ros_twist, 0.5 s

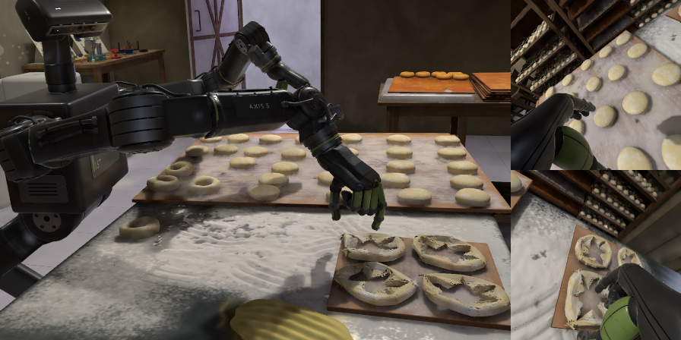R 656 -217 60, -3 2 -100, 89 -46 -4, 40, tips 15 9 124, 15 84 126, 6 43 74, -10 40 66, -21 39 60. L 531 184 165, 0 0 -100, -100 0 0, 96, tips 15 12 123, 21 -106 124, 4 -106 125, -13 -107 122, -28 -104 102. Base. Camera 581 -1096 439, -11 95 -31, 99 11 -4

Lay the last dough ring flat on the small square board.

right_twist: {linear: {x: -0.066, y: 0.009, z: 0.174}, angular: {x: 0.00, y: 0.00, z: 0.00}}
right_gripper: {position: 0.069}
right_thumb: {thumb_x: 0.000, thumb_y: -0.032, thumb_z: -0.002}
right_index: {index_x: 0.000, index_y: 0.033, index_z: -0.005}
right_middle: {middle_x: 0.000, middle_y: 0.000, middle_z: 0.000}
right_ring: {ring_x: 0.000, ring_y: 0.000, ring_z: 0.000}
right_little: {little_x: 0.000, little_y: 0.000, little_z: 0.000}
left_twist: {linear: {x: 0.000, y: 0.000, z: 0.000}, angular: {x: 0.00, y: 0.00, z: 0.00}}
left_gripper: {position: 0.096}
left_thumb: {thumb_x: 0.000, thumb_y: 0.000, thumb_z: 0.000}
left_index: {index_x: 0.000, index_y: 0.000, index_z: 0.000}
left_middle: {middle_x: 0.000, middle_y: 0.000, middle_z: 0.000}
left_ring: {ring_x: 0.000, ring_y: 0.000, ring_z: 0.000}
left_little: {little_x: 0.000, little_y: 0.000, little_z: 0.000}
cmd_vel: {linear: {x: 0.000, y: 0.000}, angular: {z: 0.000}}
